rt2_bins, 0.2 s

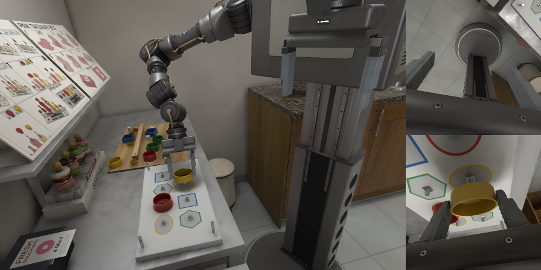R 394 -239 75, 21 40 -89, -89 46 0, 65. L 321 138 396, 0 0 -100, 0 -100 0, 110. Base. Camera 681 302 506, -52 -73 -44, -79 61 -8

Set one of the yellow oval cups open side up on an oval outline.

0 128 127 124 128 128 132 113 128 128 128 128 128 128 0 128 128 128
